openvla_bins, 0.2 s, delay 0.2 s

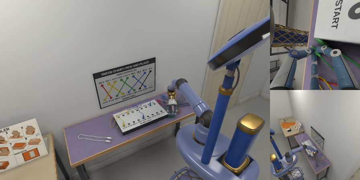R 352 234 1632, 2 99 -17, 7 17 98, 8, tips 0 -10 145, 13 4 145, -11 4 146. Base. Camera 1157, -6 -82 -57

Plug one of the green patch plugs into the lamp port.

127 111 116 128 128 128 0 128 128 128 128 128 128 129 127 127 128 128 128
